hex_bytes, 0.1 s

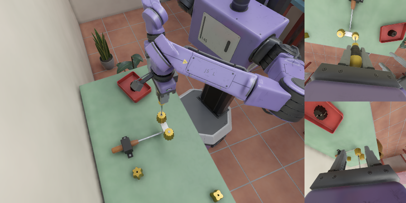R 4 617 519, 4 91 -42, 100 -1 7, 56. L 16 564 356, 0 100 0, -37 0 93, 28. Base. Camera 823, -3 86 51, 100 3 0

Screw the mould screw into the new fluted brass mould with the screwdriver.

8008008008008008006838057FC8007F17FDA86FFF800800800
